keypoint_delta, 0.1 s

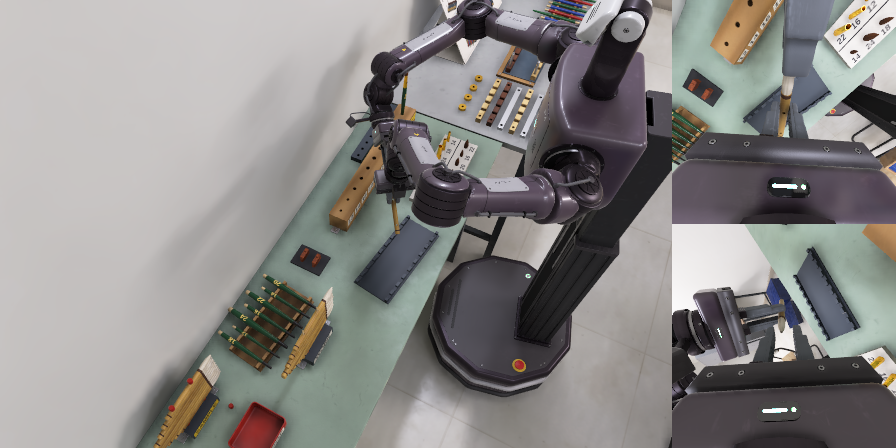R 117 1196 958, 13 54 -83, -12 84 52, 25. L 125 1231 883, -2 100 10, 99 0 14, 12. Base. Camera 2220, -2 84 55, 100 3 0

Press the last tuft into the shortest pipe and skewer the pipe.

R502480535497517507498513513 L477500477492501476517501482 B500500500
